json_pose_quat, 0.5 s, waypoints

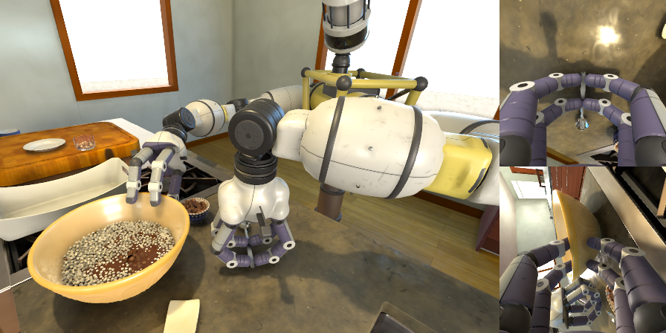R 780 534 101, 14 91 -38, -9 -37 -92, 26, tips 29 -30 234, 29 21 234, -29 20 234, -29 -25 234. L 526 639 8, 0 -10 -100, 100 6 0, 5, tips 29 16 210, 29 -14 211, -29 -12 211, -29 12 210. Camera 591 1095 466, -11 -90 -43, -99 11 3
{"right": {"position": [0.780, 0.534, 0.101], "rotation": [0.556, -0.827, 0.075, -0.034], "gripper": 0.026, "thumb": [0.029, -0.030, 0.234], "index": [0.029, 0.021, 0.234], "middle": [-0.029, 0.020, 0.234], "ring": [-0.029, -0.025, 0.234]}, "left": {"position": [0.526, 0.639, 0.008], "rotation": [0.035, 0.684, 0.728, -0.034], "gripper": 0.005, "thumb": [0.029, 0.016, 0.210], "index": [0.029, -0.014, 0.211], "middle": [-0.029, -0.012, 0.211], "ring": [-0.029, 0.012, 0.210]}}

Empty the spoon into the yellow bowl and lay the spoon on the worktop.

{"right": {"position": [0.781, 0.534, 0.101], "rotation": [0.562, -0.823, 0.075, -0.034], "gripper": 0.011, "thumb": [0.029, -0.026, 0.233], "index": [0.029, 0.016, 0.232], "middle": [-0.029, 0.016, 0.233], "ring": [-0.029, -0.018, 0.231]}, "left": {"position": [0.526, 0.639, 0.001], "gripper": 0.000, "thumb": [0.029, 0.006, 0.204], "index": [0.029, 0.005, 0.199], "middle": [-0.029, 0.004, 0.200], "ring": [-0.029, -0.002, 0.202]}}
